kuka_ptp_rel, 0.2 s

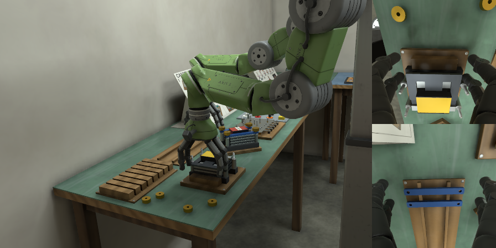R joints 13 3 44 43 145 108 -48, 528 -303 62, 0 0 -100, -100 0 0, 126, tips 18 -79 144, 18 78 144, -18 78 144, -18 -78 144. L joints -18 -42 46 93 41 -119 -121, 310 120 70, -1 0 -100, 100 0 -1, 105, tips 18 61 147, 18 -60 147, -18 -59 147, -18 58 148. Torso joints 828. Base. Camera -119 898 464, 50 -82 -28, -86 -50 -7

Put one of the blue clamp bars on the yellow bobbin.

R: PTP_REL {A1 -0.10, A2 1.76, A3 -3.53, A4 -1.07, A5 1.88, A6 -3.93, A7 1.99}
L: PTP_REL {A1 3.04, A2 -1.07, A3 -0.56, A4 1.33, A5 -0.25, A6 0.43, A7 -3.28}
L: SET_ring({ring_x 0.0, ring_y 0.9, ring_z -0.6})
